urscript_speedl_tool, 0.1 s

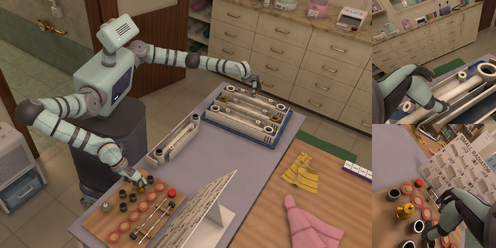R -159 1029 709, 0 100 1, 91 0 -42, 30, tips 13 10 91, 13 69 91, 5 37 62. L 436 1036 1347, 32 90 -30, -50 -11 -86, 66, tips 13 0 104, 18 -79 105, 3 -79 105. Base. Camera 1968, 3 69 72, 100 -4 0

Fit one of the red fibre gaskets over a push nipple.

speedl(in_tool([-0.234, 0.027, 0.057, 0.00, -0.04, 0.54]), a=5) # right
rq_move(161) # right
set_thumb([0.000, 0.000, 0.000]) # right
set_index([0.000, 0.000, 0.000]) # right
set_middle([0.000, 0.000, 0.000]) # right
speedl(in_tool([0.000, 0.000, 0.000, 0.00, 0.00, 0.00]), a=5) # left
rq_move(46) # left
set_thumb([0.000, 0.000, 0.000]) # left
set_index([0.000, 0.000, 0.000]) # left
set_middle([0.000, 0.000, 0.000]) # left
set_base([0.000, 0.000, 0.00])
